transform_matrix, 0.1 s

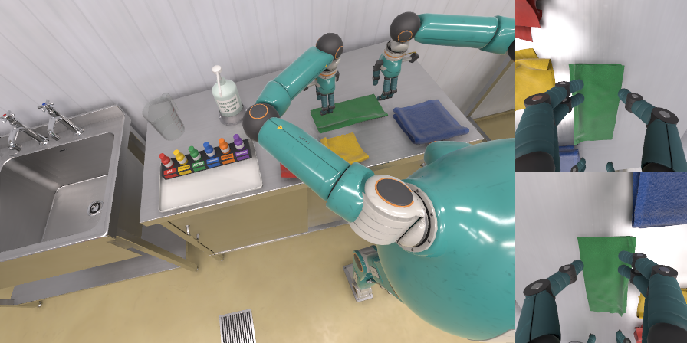R 514 -21 989, 11 0 -99, -99 1 -11, 50, tips 0 -34 145, 12 33 147, -12 33 147. L 515 185 990, 11 0 -99, 99 1 11, 49, tips 0 34 145, 12 -33 147, -12 -33 146. Base. Camera -119 417 1665, 53 6 -85, -18 -97 -18
right matrix: -0.009 -0.994 0.113 0.514 -1.000 0.009 0.003 -0.021 -0.004 -0.113 -0.994 0.989; gripper: 0.050; thumb: 0.000 -0.034 0.145; index: 0.012 0.033 0.147; middle: -0.012 0.033 0.147
left matrix: -0.007 0.994 0.109 0.515 1.000 0.006 0.003 0.185 0.002 0.109 -0.994 0.990; gripper: 0.049; thumb: 0.000 0.034 0.145; index: 0.012 -0.033 0.147; middle: -0.012 -0.033 0.146
base: 0.000 0.000 0.000

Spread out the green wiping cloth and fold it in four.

right matrix: -0.035 -0.993 0.111 0.513 -0.999 0.036 0.005 -0.021 -0.009 -0.111 -0.994 0.989
left matrix: 0.024 0.994 0.104 0.516 1.000 -0.024 -0.003 0.185 -0.001 0.104 -0.995 0.990
